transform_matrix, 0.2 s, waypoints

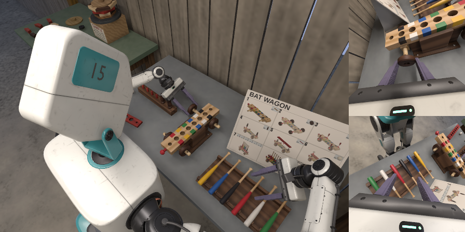R 414 -319 151, -23 53 -82, 70 68 24, 73. L 592 176 66, 17 -70 -69, -97 1 -26, 59. Base. Camera 2 -402 987, 41 50 -76, 71 -70 -9
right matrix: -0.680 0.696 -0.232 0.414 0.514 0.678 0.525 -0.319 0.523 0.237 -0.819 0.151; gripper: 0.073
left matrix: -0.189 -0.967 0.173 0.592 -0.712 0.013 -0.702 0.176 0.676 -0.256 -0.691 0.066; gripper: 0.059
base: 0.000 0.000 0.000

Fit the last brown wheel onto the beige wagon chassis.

left matrix: -0.189 -0.967 0.172 0.592 -0.711 0.014 -0.703 0.159 0.677 -0.256 -0.690 0.066; gripper: 0.050
